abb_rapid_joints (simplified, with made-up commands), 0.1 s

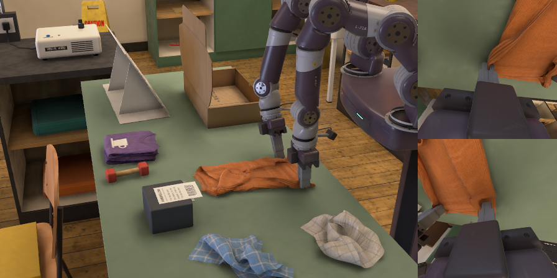R joints -12 29 50 89 53 28 -45, 349 -40 19, -16 35 -92, 10 -92 -37, 0. L joints -13 30 35 115 21 4 0, 312 126 23, -7 -1 -100, 14 -99 0, 4. Torso joints 741. Base. Camera 678 1335 815, -7 -88 -47, -100 8 -1
T_ROB_R: MoveAbsJ [-12.3,28.7,49.7,88.8,52.6,28.3,-45.3], v10, fine, tool0;
T_ROB_R: g_MoveTo 0.0;
T_ROB_L: MoveAbsJ [-12.9,30.2,35.0,114.8,21.0,3.9,-0.2], v10, fine, tool0;
T_ROB_L: g_MoveTo 3.6;
Set_torso [741.0];
Set_base [0.0,0.0,0.0];

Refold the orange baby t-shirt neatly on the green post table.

T_ROB_R: MoveAbsJ [-12.3,28.9,49.8,88.6,52.6,28.2,-45.2], v10, fine, tool0;
T_ROB_L: MoveAbsJ [-13.2,30.9,33.3,116.0,20.2,3.7,1.0], v80, fine, tool0;
T_ROB_L: g_MoveTo 4.7;
Set_base [0.1,0.0,0.0];
